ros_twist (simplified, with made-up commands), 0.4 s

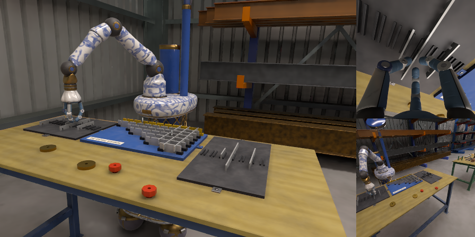R 508 -229 899, 0 0 -100, 1 100 0, 19, tips 0 -18 146, 15 8 147, -15 9 146. Base. Camera 1424 710 1207, -90 -36 -23, -38 93 3

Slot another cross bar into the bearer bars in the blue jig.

twist: {linear: {x: -0.001, y: 0.000, z: -0.034}, angular: {x: 0.00, y: 0.00, z: 0.00}}
gripper: {position: 0.019}
thumb: {thumb_x: 0.000, thumb_y: 0.000, thumb_z: 0.000}
index: {index_x: 0.000, index_y: 0.000, index_z: 0.000}
middle: {middle_x: 0.000, middle_y: 0.000, middle_z: 0.000}
cmd_vel: {linear: {x: 0.000, y: 0.000}, angular: {z: 0.000}}
